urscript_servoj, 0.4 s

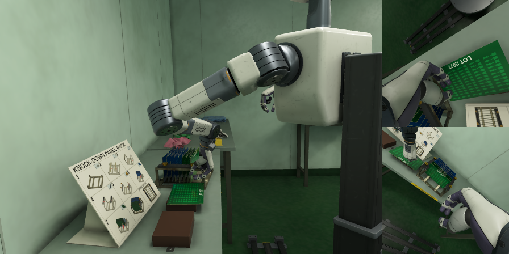R joints 70 79 -69 115 98 -58 -18, 480 -299 1175, 0 0 -100, 64 76 0, 11, tips 15 34 124, 23 60 125, 6 60 125, -10 40 66, -22 39 59. L joints 59 37 -92 102 43 -71 -45, 507 178 931, 52 54 -66, 19 68 71, 11, tips 15 -34 124, 24 -59 125, 6 -60 125, -10 -40 66, -21 -39 59. Torso joints 873. Base. Camera -451 847 1336, 81 -56 -16, -58 -82 -5
servoj([1.2247, 1.3796, -1.1962, 1.9997, 1.7144, -1.0079, -0.3130]) # right
rq_move(225) # right
set_thumb([0.015, 0.034, 0.124]) # right
set_index([0.023, 0.060, 0.125]) # right
set_middle([0.006, 0.060, 0.125]) # right
set_ring([-0.010, 0.040, 0.066]) # right
set_little([-0.022, 0.039, 0.059]) # right
servoj([1.0324, 0.6511, -1.6094, 1.7803, 0.7508, -1.2442, -0.7882]) # left
rq_move(226) # left
set_thumb([0.015, -0.034, 0.124]) # left
set_index([0.024, -0.059, 0.125]) # left
set_middle([0.006, -0.060, 0.125]) # left
set_ring([-0.010, -0.040, 0.066]) # left
set_little([-0.021, -0.039, 0.059]) # left
set_torso([0.873])
set_base([0.000, 0.000, 0.0000])

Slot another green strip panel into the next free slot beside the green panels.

servoj([1.2257, 1.3783, -1.1962, 2.0023, 1.7113, -1.0086, -0.3085]) # right
rq_move(224) # right
set_middle([0.006, 0.061, 0.125]) # right
set_ring([-0.010, 0.040, 0.065]) # right
set_little([-0.021, 0.039, 0.060]) # right
servoj([0.9323, 0.3358, -1.8384, 1.6360, 0.5274, -1.6226, -0.6524]) # left
set_thumb([0.015, -0.035, 0.124]) # left
set_index([0.024, -0.060, 0.125]) # left
set_ring([-0.010, -0.040, 0.065]) # left
